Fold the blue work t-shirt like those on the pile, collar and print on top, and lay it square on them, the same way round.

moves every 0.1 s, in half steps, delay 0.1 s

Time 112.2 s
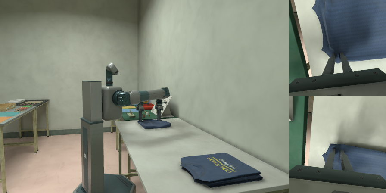C506 R541627797500600500531500405019e545539714 L489627780501600500531500405022e434558844

hold
L498504496
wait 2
R500498498500500500500 L500498498
hold
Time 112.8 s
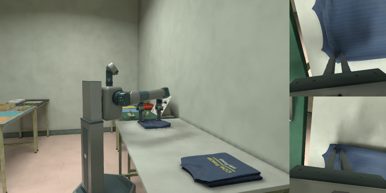C506 R541627797500600500531500405019e545539714 L489627780501600500531500405020e434558844

hold
hold
hold
R500498496500500500489 L498498498500500500489
R500494496500500500493 L498494498500500500493
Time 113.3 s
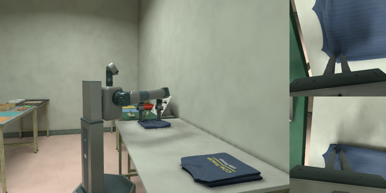C506 R541626797500600500531500405019e545539714 L489626780501600500531500405019e434558844

R500488496500500500506 L500490498
R500484498500500500512 L500486496500500500512
R500482498 L500482496
R500482498500500500510 L500480496500500502510
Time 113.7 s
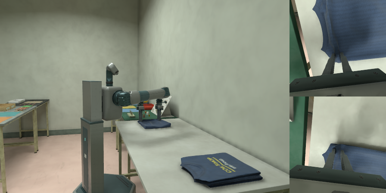C506 R541625797500600500531500405024e545538714 L489625780501600500531500405024e434557844

R500482496 L500480496
R500482494500500500509 L500482494500498502509
R503482490 L501484490
R503484488500500500506 L501486488500500500506
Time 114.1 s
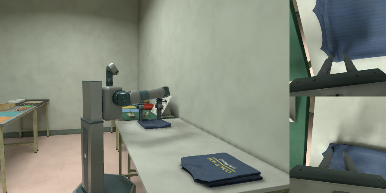C506 R541622797500600500531500405043e545537714 L489622780500600500532500405043e435556844

R503486488 L503488488
R501490488 L503490490
L502492492
R500496494
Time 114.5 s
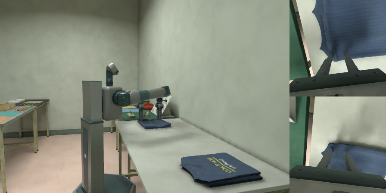C506 R541621795500600500531500405049e546535712 L490621778500600500531500405049e436554843

hold
hold
R500500496 L498502496
R500504496 L498506496
R500508494 L498510494
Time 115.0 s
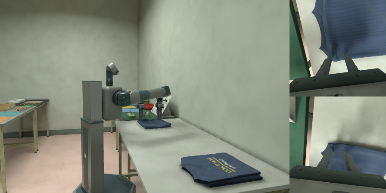C506 R542621795500600500531500405049e547536712 L490621778500600500531500405049e436555843

R500512494500500500503 L498510494500500500503
R500512494 L500512494
R500514494 L500514494
R500514494 L500516494
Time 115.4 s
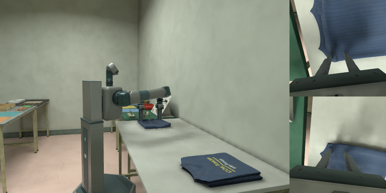C506 R542622794500600500531500405052e547536711 L490622777500600500531500405052e437556843

R500516494 L498516492
R502514494 L498516492
R502514494502498500503 L498514492502498500503
R502514494 L500514494
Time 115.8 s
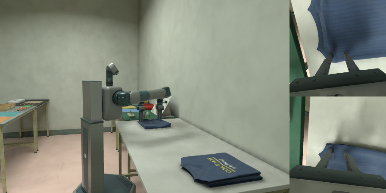C506 R542625794500600500531500405053e547538711 L490625776500600500531500405053e437557843

R500514494 L500512494
R500512494 L500512494
R500512494 L498512494
hold
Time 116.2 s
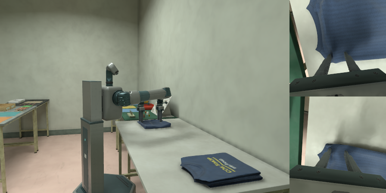C506 R542627793500600501532501405054e548539710 L490627776500600501532501405054e438559842

hold
hold
hold
R502508492498500500494 L500508494498500500494
R503508490498500500490 L500508492498500500490
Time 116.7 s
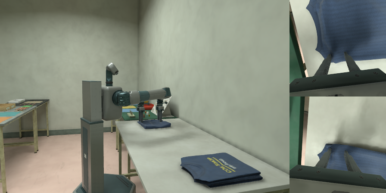C506 R542627793500600501532501405054e548539710 L490627776500600501532501405052e438559842

R503508488 L501508490
R503508488500500500497 L501508490500500500497
R503508486 L503508488
R505508486500502500495 L503508488500500500495
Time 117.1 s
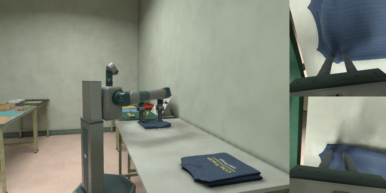C506 R543627792500600501532501405042e549539709 L490627774501600500532500405042e439559841

R505508486 L503508488
R503508486498500500496 L501508488500500502496
R503508488498500500500 L501508488
R503508488498500500495 L501508490500500502496
